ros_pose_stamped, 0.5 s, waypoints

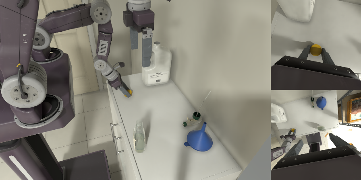R 410 -162 1242, 0 2 -100, 1 -100 -2, 110. L 429 145 823, 50 -6 -86, -12 -99 0, 47. Camera 247 -672 1529, 21 74 -64, 96 -29 -3
right_pose: {position: {x: 0.4101, y: -0.1619, z: 1.2416}, orientation: {x: -1.000, y: -0.005, z: -0.002, w: 0.008}}
right_gripper: {position: 0.1100}
left_pose: {position: {x: 0.4286, y: 0.1454, z: 0.8229}, orientation: {x: 0.964, y: -0.056, z: 0.260, w: 0.014}}
left_gripper: {position: 0.0465}

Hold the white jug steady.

right_pose: {position: {x: 0.4440, y: -0.0479, z: 1.1728}, orientation: {x: -0.974, y: -0.078, z: -0.104, w: 0.183}}
right_gripper: {position: 0.0889}
left_pose: {position: {x: 0.4533, y: 0.1557, z: 0.9402}, orientation: {x: 0.962, y: 0.020, z: 0.270, w: 0.044}}
left_gripper: {position: 0.0366}
